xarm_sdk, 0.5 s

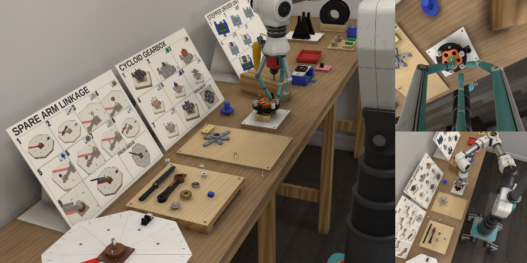R 382 -203 82, 0 0 -100, -85 -53 0, 28, tips 0 -20 199, 18 10 200, -18 10 200. Camera -207 1316 770, 46 -77 -44, -87 -48 -6
arm.set_servo_cartesian([382.3, -203.4, 81.9, -179.9, 0.2, -58.1])
arm.set_gripper_position(135)
arm.move_thumb(0.0, -20.1, 199.2)
arm.move_index(17.9, 9.9, 199.7)
arm.move_middle(-17.6, 10.3, 199.7)

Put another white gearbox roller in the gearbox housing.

arm.set_servo_cartesian([404.8, -85.6, 110.5, -180.0, 0.1, -58.1])
arm.move_thumb(0.0, -20.2, 199.2)
arm.move_index(18.0, 9.9, 199.6)
arm.move_middle(-18.1, 10.2, 199.8)
